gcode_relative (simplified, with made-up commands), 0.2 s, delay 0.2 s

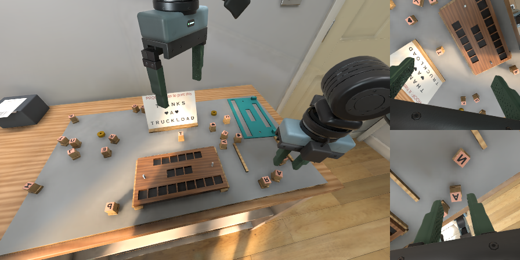R 404 -232 907, 1 1 -100, -24 -97 -1, 35. L 484 27 1073, 0 1 -100, -85 52 1, 110. Base. Head 0 47. Camera 220 0 1223, 68 0 -73, 0 -100 0

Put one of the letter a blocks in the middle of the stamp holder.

T1 G91 G1 X-0.5 Y0.0 Z-2.0
T2 G91 G1 X20.2 Y23.1 Z-6.5 A0.2 B0.0 C22.7 S110.0
